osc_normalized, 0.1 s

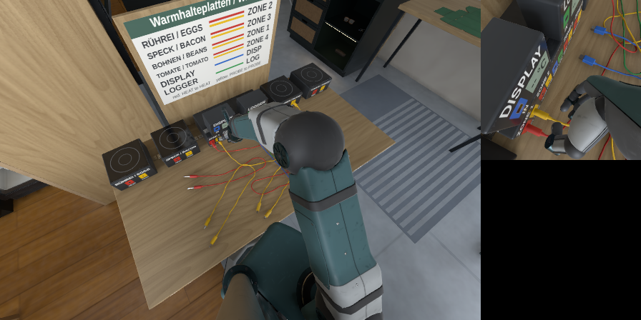R 287 583 888, -38 60 -70, 76 -23 -61, 13, tips 17 28 106, 17 67 108, 6 43 74. Base. Head 42 62. Camera -12 216 1579, 35 31 -88, 67 -75 0

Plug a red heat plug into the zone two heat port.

[-0.118, -0.047, 0.058, 0.040, -0.093, 0.167, 0.75, 0.000, 0.000, 0.000, 0.000, 0.000, 0.000, 0.000, 0.000, 0.000, 0.000, 0.000, 0.000, 0.000, 0.000]
